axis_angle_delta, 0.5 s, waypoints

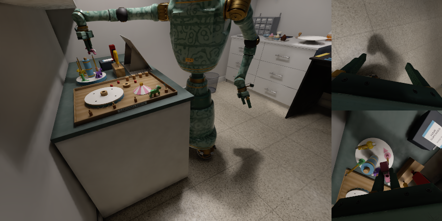R 427 -695 1021, 0 2 -100, -97 -25 -1, 16. L -123 392 543, 8 46 -89, 84 45 31, 110. Base. Camera 1104 468 1233, -67 -49 -55, -56 83 -6

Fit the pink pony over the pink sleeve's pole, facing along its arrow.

right position: -0.2 -1.1 -2.4; rotation: -0.98 0.15 0.15 0.3; gripper: 1.0
left position: 0.0 0.0 0.0
base: 0.0 0.0 0.0
